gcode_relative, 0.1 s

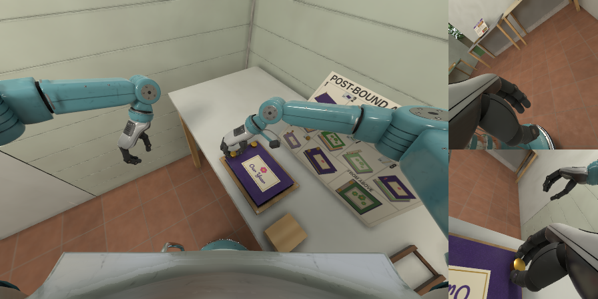R 461 -36 885, 0 -1 -100, -1 100 -1, 17, tips 15 31 124, 24 63 125, 7 63 125. L 431 287 928, 0 0 -100, 86 -52 0, 33, tips 15 -23 124, 24 -70 125, 7 -71 126. Base. Head 0 54. Camera 138 0 1361, 58 0 -81, 0 -100 0

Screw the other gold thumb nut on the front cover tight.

T1 G91 G1 X-0.6 Y0.2 Z-0.4 A0.1 B0.0 C-7.7 S2.0
T2 G91 G1 X0.0 Y0.0 Z0.0 A0.0 B0.0 C0.0 S32.8
